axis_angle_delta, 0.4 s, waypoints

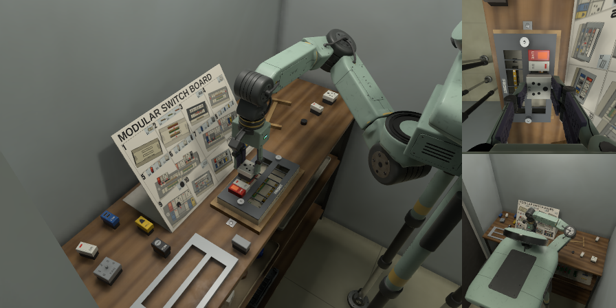R 561 176 912, 0 0 -100, 100 1 0, 44. Base. Camera 235 741 1566, 41 -60 -69, -82 -57 1

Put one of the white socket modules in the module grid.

position: 0.0 0.0 -1.8; rotation: 0.20 -0.39 0.90 0.2; gripper: 3.3
base: 0.0 0.0 0.0
